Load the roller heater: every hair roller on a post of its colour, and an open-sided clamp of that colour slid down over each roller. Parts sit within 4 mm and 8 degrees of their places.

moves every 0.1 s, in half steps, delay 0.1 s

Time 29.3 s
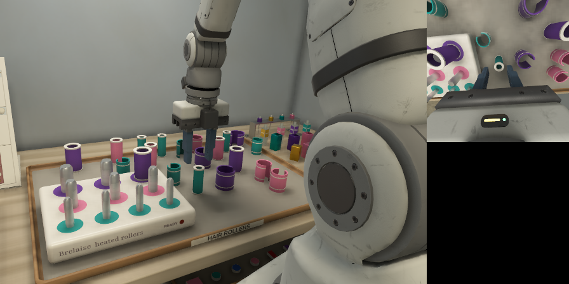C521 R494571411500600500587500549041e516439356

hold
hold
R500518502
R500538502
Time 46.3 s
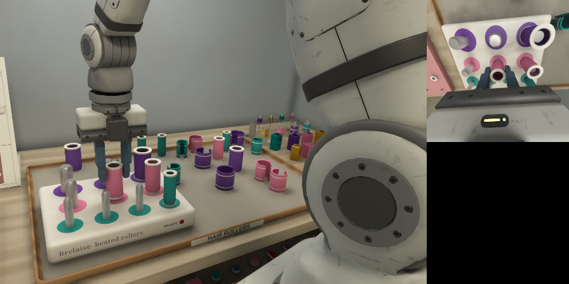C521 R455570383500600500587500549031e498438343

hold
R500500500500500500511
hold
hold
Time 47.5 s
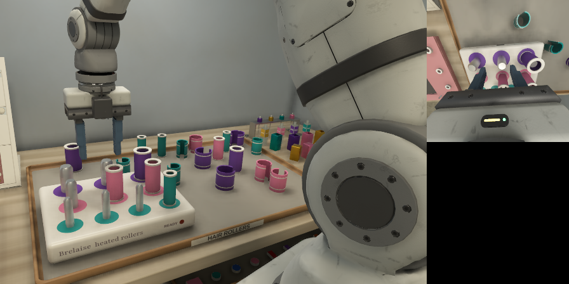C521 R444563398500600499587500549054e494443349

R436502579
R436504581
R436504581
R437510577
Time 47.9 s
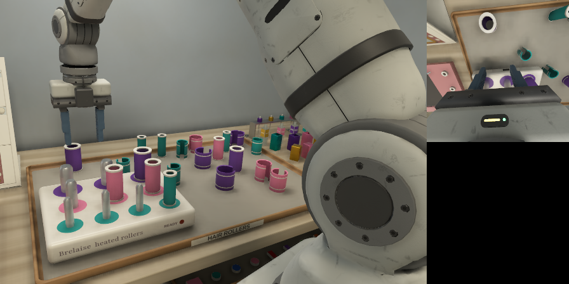C521 R430564415500600499587500549054e485455359

R441520570
R457530553
R477532530
R491518511
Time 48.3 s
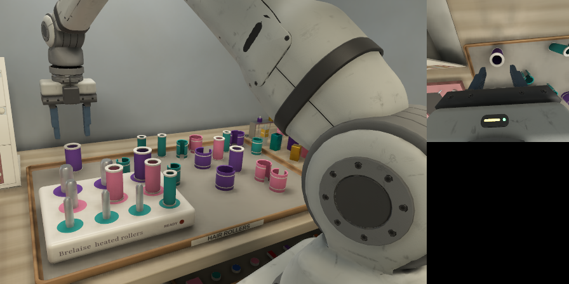C521 R418567429500600499587500550054e476470369

R496504502
R500500500
hold
R500504500
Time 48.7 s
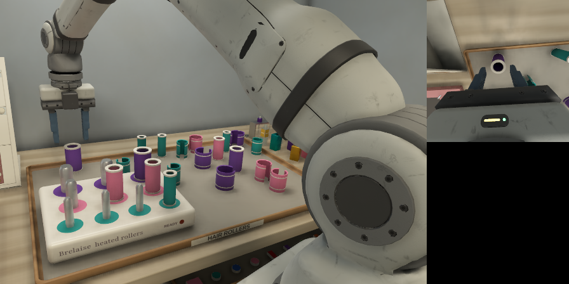C521 R416571431500600500587500550054e475473370

R500520500
R500538500
R500544500
R500538500502502500478
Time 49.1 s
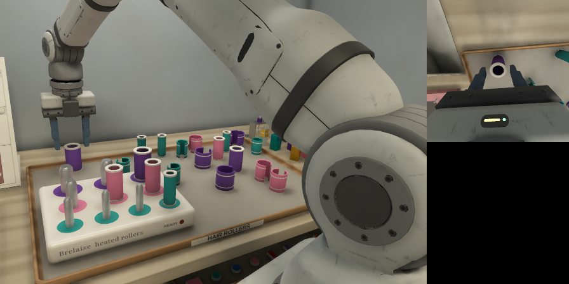C521 R416576431500600500587500550054e474475371

R502524500
R500510500
hold
hold
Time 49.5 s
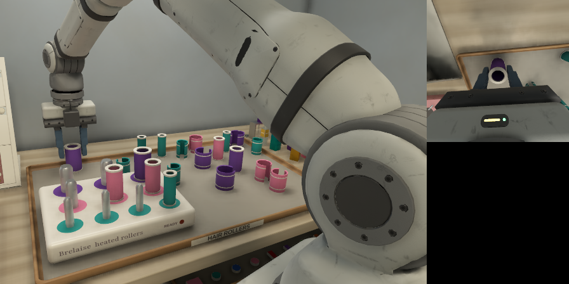C521 R416581431500600500587500549036e473477372

R500498500
R500492498
R502470496500500500494
R505446487
R513428465
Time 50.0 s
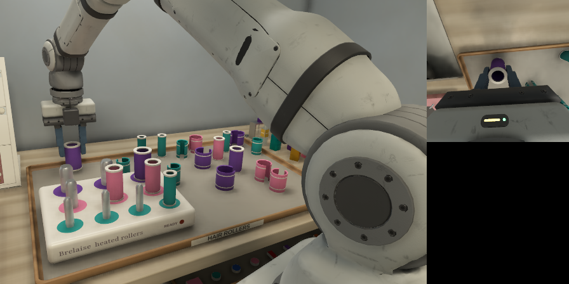C521 R416579431500600500587500549036e474476371

R520424442
R526432423
R529446413
R531456406
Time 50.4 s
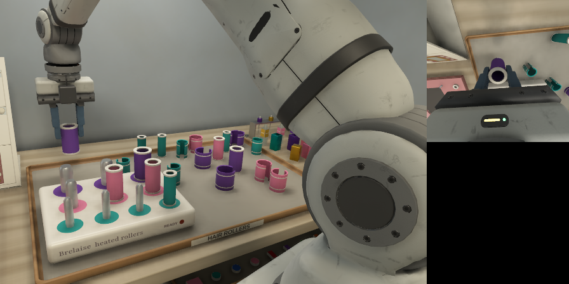C521 R420563420500600501587500549036e480461362

R533460404
R533464404
R531470408
R525488427
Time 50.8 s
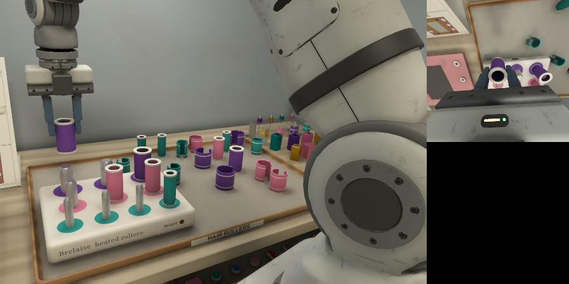C521 R427555399500600501587500549036e488446348

R517504452
R508508479
R501504494
hold
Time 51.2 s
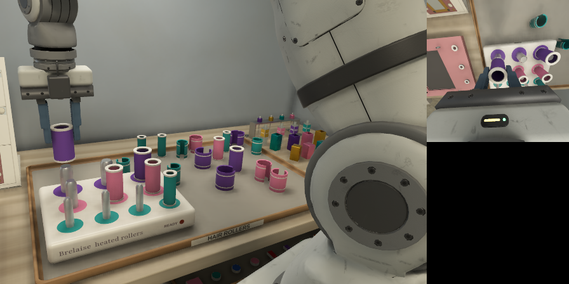C521 R431554388500600501587500549036e492441342

hold
R500508500
R502520500
R502528500
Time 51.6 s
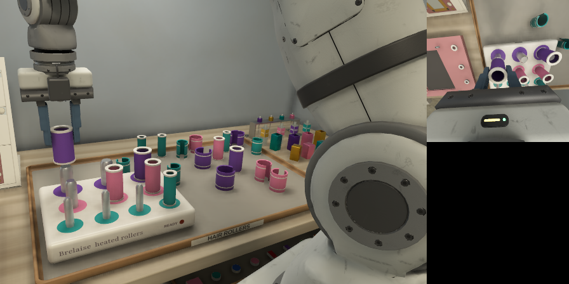C521 R431555388500600500587500549036e491441342

R500532500
R500544500
R500556498
R500552498
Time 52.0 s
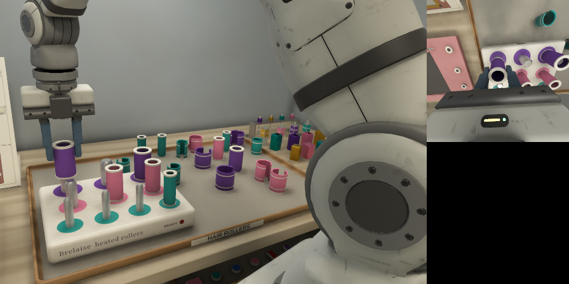C521 R431564388500600501587500549036e488444344

R500536498
R502518498
hold
hold
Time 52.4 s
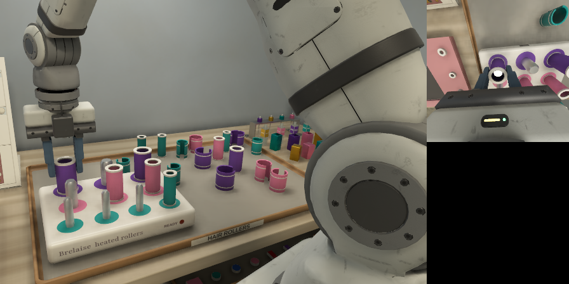C521 R431570388500600501587500549036e485447347

R500500498498498500512
R500498498
R500498498500500500500
R500494498
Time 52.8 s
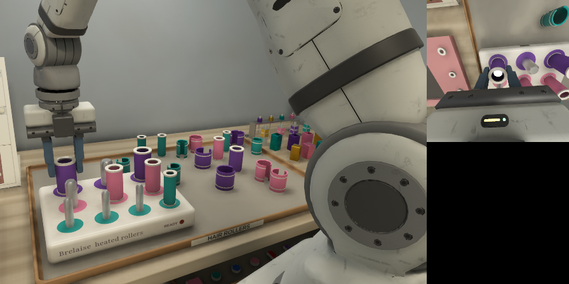C521 R431570388500600500587500549041e485447347

R502474500
R502448502500500500493
R503424508
R506416520
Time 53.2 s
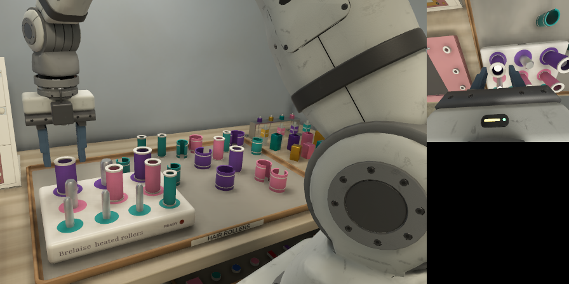C521 R431565388500600500587500549048e487445345

R517438549
R526468576
R529500592
R531520593
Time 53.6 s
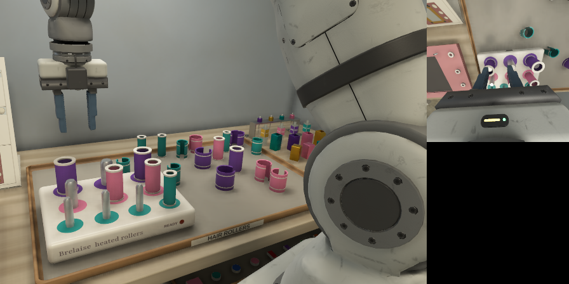C521 R434552398500600500587500549041e493442346

R532528595
R532530595
R532530595
R531530593
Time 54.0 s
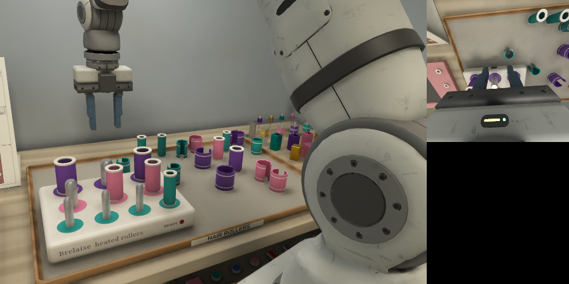C521 R442558421500600500587500549041e493449358

R531530593
R532530595
R531530593
R529532588500498500500
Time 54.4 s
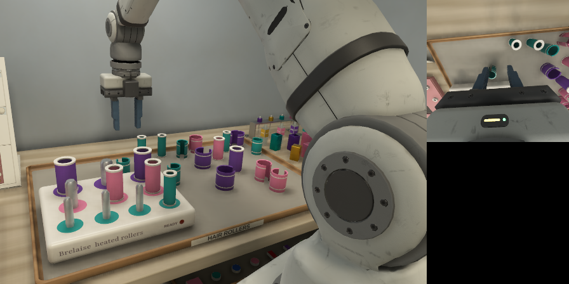C521 R449564442500600500587500549041e493459371

R523532568
R515528547
R508514521
R503504506
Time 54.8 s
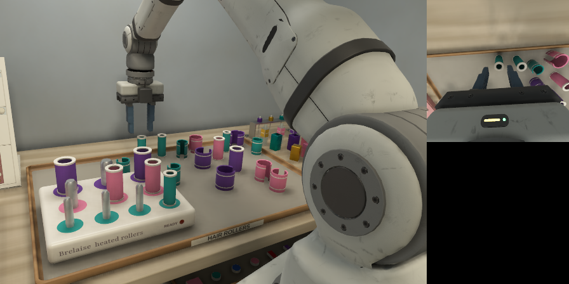C521 R453571455500600499587501550041e494470382

hold
hold
R502518498502502498500
R502536496
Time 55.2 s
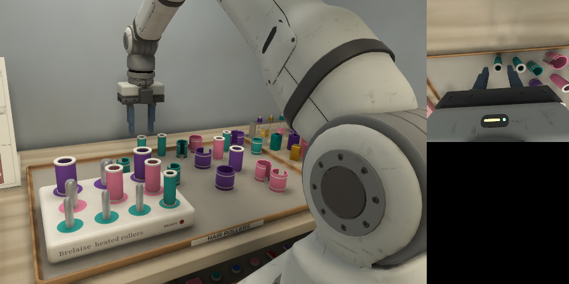C521 R453571455500600500587500550041e494470382

R500544498
R500538500500500500477
R502524500
R500510500
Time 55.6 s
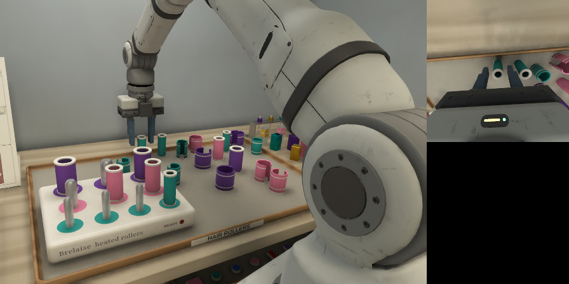C521 R454580454501600500587499549038e493474384

hold
hold
R500498500
R500492500500500500493
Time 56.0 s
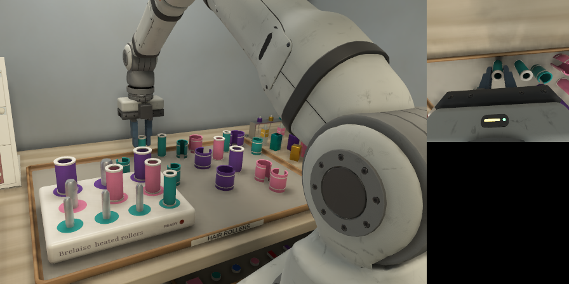C521 R453581455501600500587499549024e492475384

R500470500
R502444496500500500504
R503420486
R507410469
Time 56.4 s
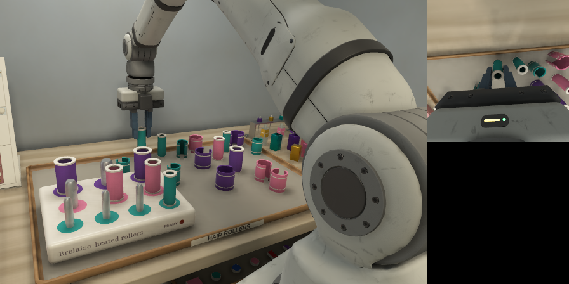C521 R454572454501600500587499549024e493471383

R510420443
R514438420500500500500
R517458406
R520470400
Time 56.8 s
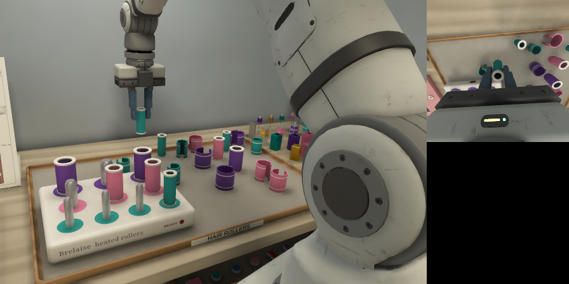C521 R456557441500600501587499549024e498456371

R520476396
R520476396
R520478398
R520478398
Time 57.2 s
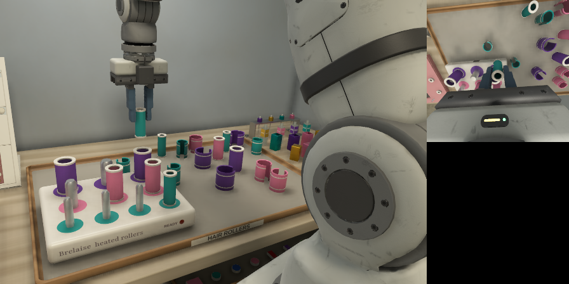C521 R460551418500600501587499549024e503442355

R518478398
R518478396
R520480396
R520484398
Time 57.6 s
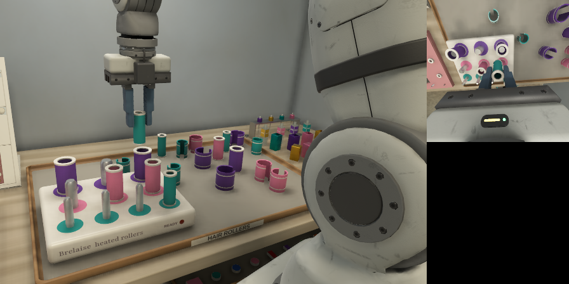C521 R464547396501600501587499549024e510433339

R519502404
R516524414
R511540445
R503544474
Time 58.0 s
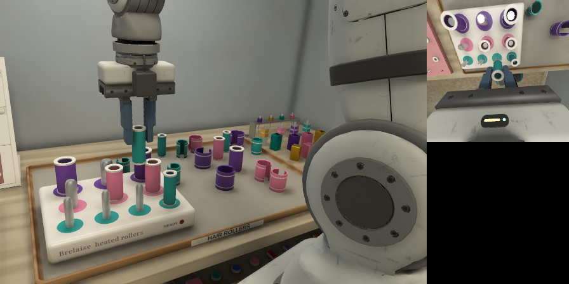C521 R468549376501600501587499549024e517428327

R501528492
R500510498
hold
hold
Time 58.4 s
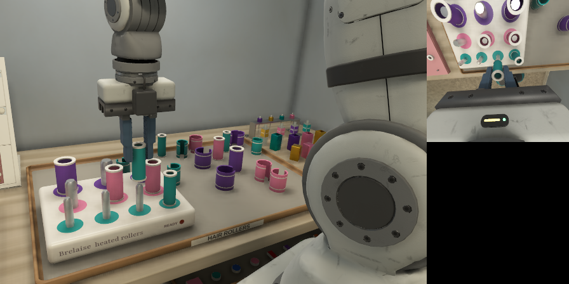C521 R469554374501600500587499549024e515429328

hold
hold
R500508502
R500520504
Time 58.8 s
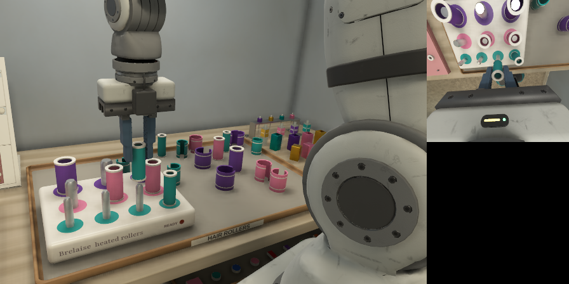C521 R469554374501600500587499549024e515429328

R500528502
R502532500
R500544500500500502500
R500554500
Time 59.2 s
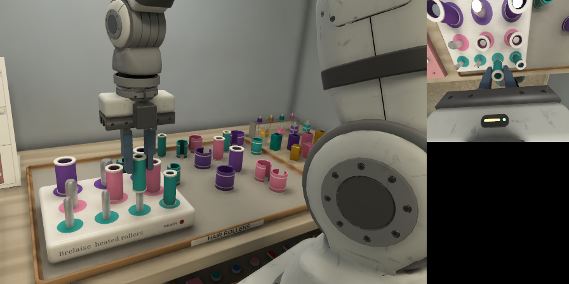C521 R469561374501600500587499549024e512430331

R500548500
R500534500
R500518500
hold
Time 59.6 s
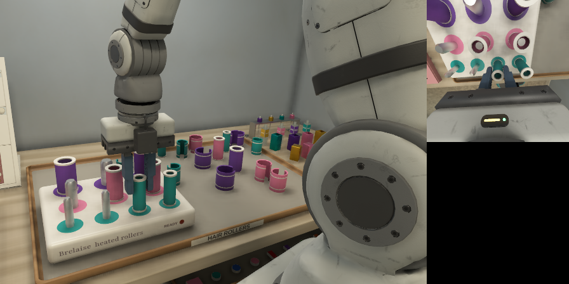C521 R469570374500600500587500549024e506434337

hold
R500500500500500500511
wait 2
R500494500
R500474500
R502450502500500500529
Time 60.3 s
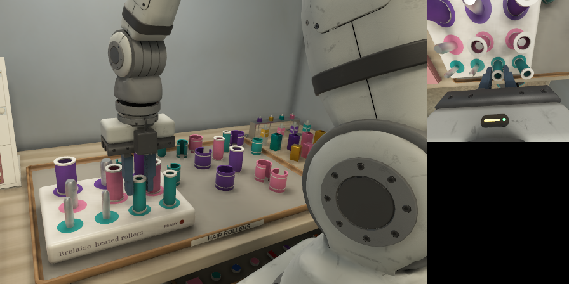C521 R469570374500600500587500549024e506434337

R512430515
R523426534500500500523
R540450556
R554478575
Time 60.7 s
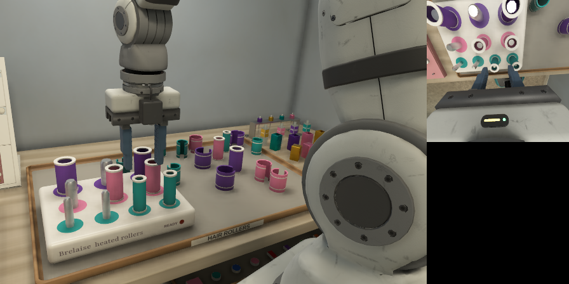C521 R471556378500600500587500549049e514430331

R559502585
R559512585
R558516583
R561516584
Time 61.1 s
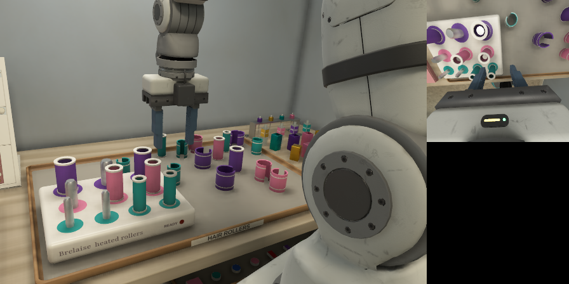C521 R483555395499600500587501549054e517431338

R561516584
R559518585
R559518585
R559518585
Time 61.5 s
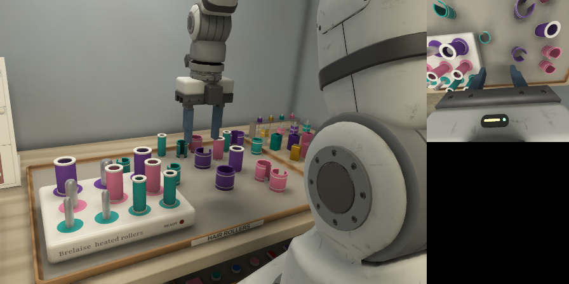C521 R496558413499600500587501549054e520435350

R561516584
R558518583
R556526581
R552534575
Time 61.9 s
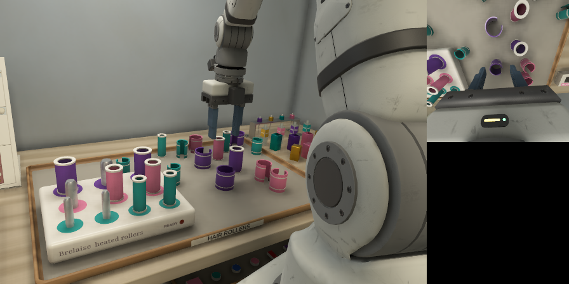C521 R509562431499600500587501549054e523442363

R537538553
R521536530
R507522511
hold
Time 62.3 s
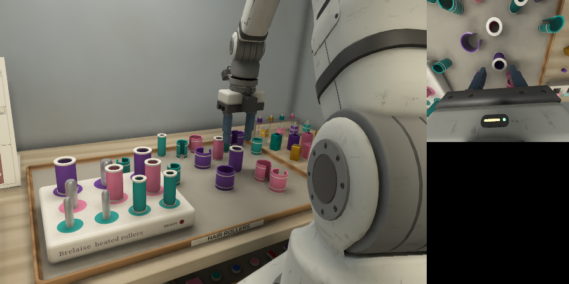C521 R517570443499600500587501549054e526449374

hold
hold
R500520500
R500538500
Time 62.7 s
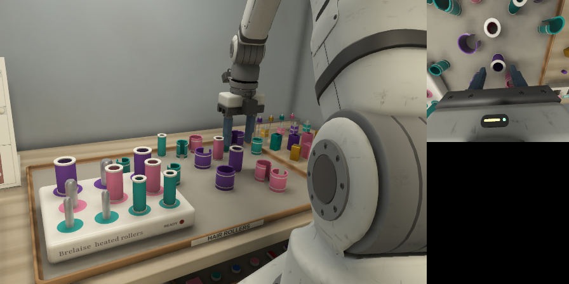C521 R517571444500600500587500549054e526450374

R500544500
R500538500500500500478
R500524498
R500510500
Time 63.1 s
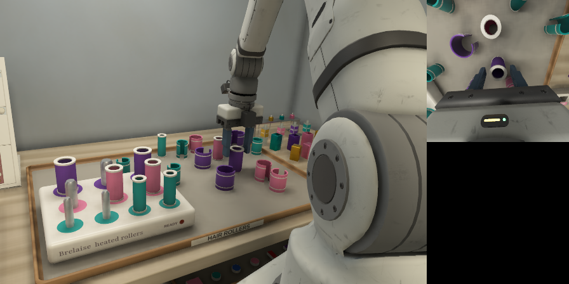C521 R517579444500600500587500549050e526454379

hold
hold
R500498500
R500492500500500500493
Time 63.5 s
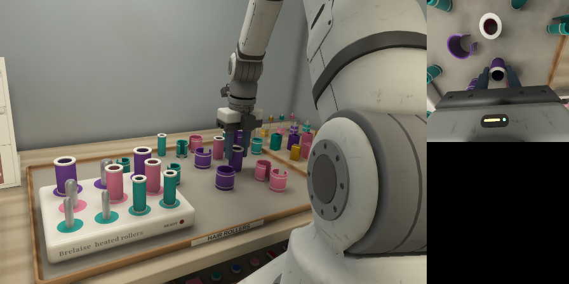C521 R517581444500600500587500549037e526455379

R496472496
R489450493
R472434479
R450430467500500500504
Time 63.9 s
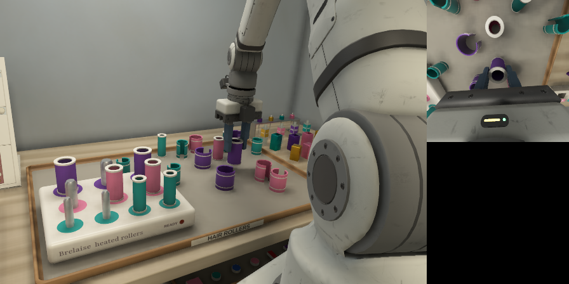C521 R516573443500600500587500549037e526452376

R433440454
R423454449
R418464446
R418468446
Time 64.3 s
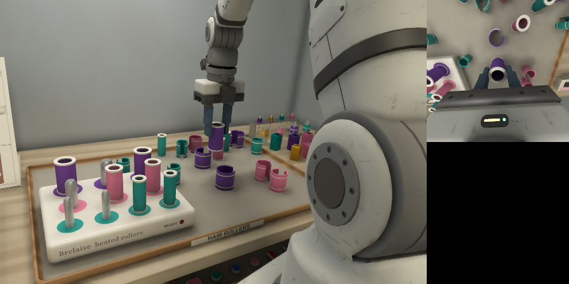C521 R501561433500600500587500549037e520443365

R418470446
R418470446
R416470444
R416468446
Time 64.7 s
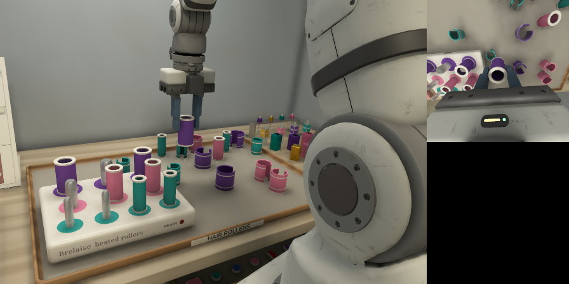C521 R483555421500600500587500549037e514439355

R418468446
R418470446
R416472446
R416478446
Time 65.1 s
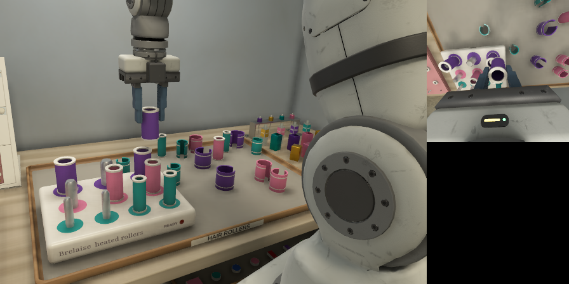C521 R465548409500600500587499549037e509436347

R423496449
R433518454
R455536470
R479540486
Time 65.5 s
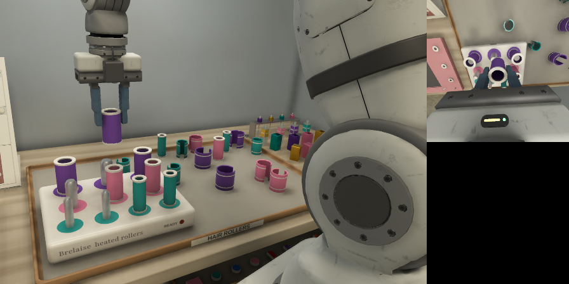C521 R449549398501600500587499549037e503437343

R496526496
R500508500
hold
hold
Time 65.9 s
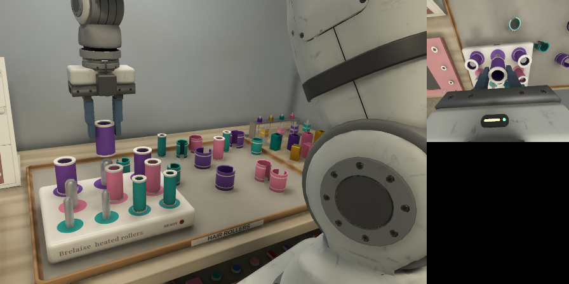C521 R447553398500600500587500549037e500438344

R502510498
R503520494
R502526496
R500530500
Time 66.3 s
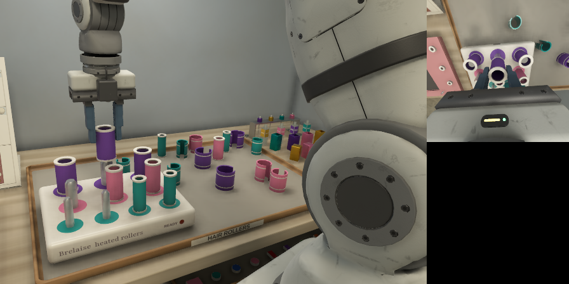C521 R448556397500600500587500549037e499439345

R500544500
R500558500
R500552500
R500538500
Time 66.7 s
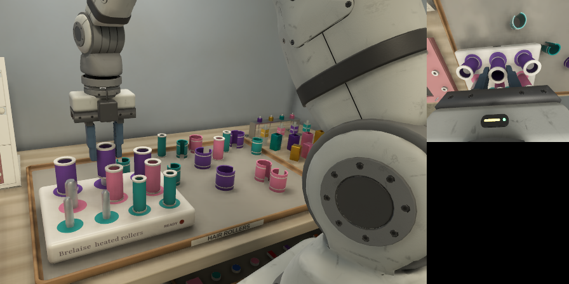C521 R448567397500600500587500549037e495442349

R502518498
hold
hold
R500500498500500500511
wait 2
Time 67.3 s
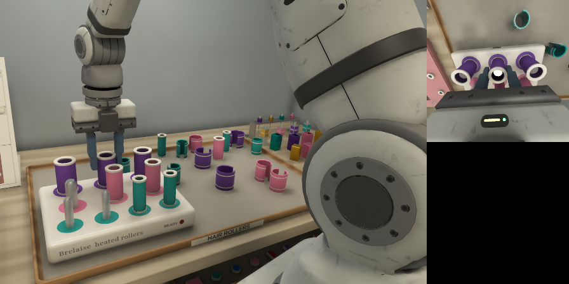C521 R448570397500600500587500549037e493444351

R500494498
R500468500
R502440502500500500493
R505420512
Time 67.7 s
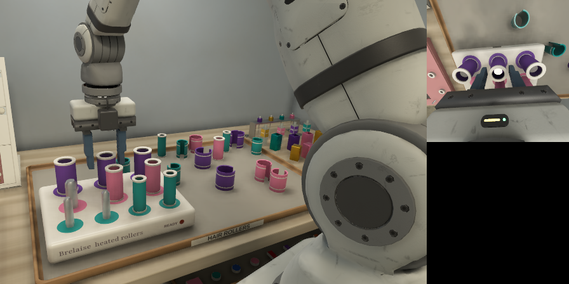C521 R447568397500600500587500549048e494443349

R509418527
R518446559
R527482588
R530512603
